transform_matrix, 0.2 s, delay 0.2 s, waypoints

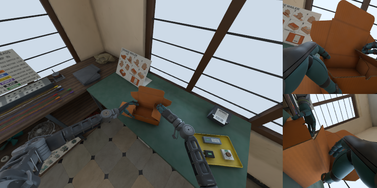R 636 65 88, 65 54 -53, -9 75 65, 60, tips 16 14 125, 20 89 126, 4 89 125, -12 90 121. L 554 255 60, 34 -77 -55, -93 -20 -30, 93, tips 15 6 125, 21 -98 126, 9 -106 125, -14 -101 121. Base. Camera 229 35 725, 58 29 -76, 45 -89 0
right matrix: -0.751 -0.094 0.654 0.636 0.375 0.755 0.538 0.065 -0.544 0.649 -0.532 0.088; gripper: 0.060; thumb: 0.016 0.014 0.125; index: 0.020 0.089 0.126; middle: 0.004 0.089 0.125; ring: -0.012 0.090 0.121
left matrix: -0.118 -0.934 0.336 0.554 -0.612 -0.198 -0.766 0.255 0.782 -0.296 -0.549 0.060; gripper: 0.093; thumb: 0.015 0.006 0.125; index: 0.021 -0.098 0.126; middle: 0.009 -0.106 0.125; ring: -0.014 -0.101 0.121
base: 0.000 0.000 0.000

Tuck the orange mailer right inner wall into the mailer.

right matrix: -0.749 -0.094 0.656 0.635 0.354 0.780 0.515 0.074 -0.560 0.618 -0.551 0.079; gripper: 0.045; thumb: 0.016 0.023 0.124; index: 0.020 0.079 0.126; middle: 0.004 0.082 0.125; ring: -0.012 0.085 0.121
left matrix: -0.105 -0.940 0.324 0.552 -0.605 -0.198 -0.771 0.252 0.789 -0.277 -0.548 0.055; gripper: 0.091; thumb: 0.015 0.007 0.125; index: 0.021 -0.099 0.126; middle: 0.004 -0.098 0.126; ring: -0.013 -0.096 0.122
base: -0.001 0.000 0.000
